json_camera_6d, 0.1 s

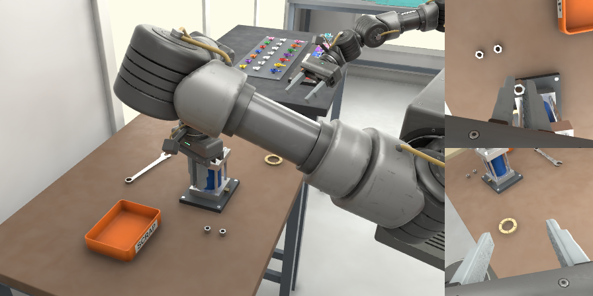R 218 -154 1205, -69 70 -18, -60 -42 68, 66. L -52 73 922, 0 85 53, -70 -37 61, 12. Base. Camera 658, 0 -85 -53
{"right": {"position": [0.218, -0.154, 1.205], "rotation": [-0.404, -0.579, -0.709, -0.597, -0.421, 0.683], "gripper": 0.066}, "left": {"position": [-0.052, 0.073, 0.922], "rotation": [-0.712, 0.371, -0.596, -0.702, -0.374, 0.606], "gripper": 0.012}, "base": [0.000, 0.000, 0.000]}

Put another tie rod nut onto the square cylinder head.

{"right": {"position": [0.218, -0.154, 1.204], "rotation": [-0.404, -0.577, -0.709, -0.596, -0.421, 0.683], "gripper": 0.066}, "left": {"position": [-0.038, 0.033, 0.926], "rotation": [-0.283, 0.505, -0.815, -0.959, -0.148, 0.241], "gripper": 0.000}, "base": [0.000, 0.000, 0.000]}
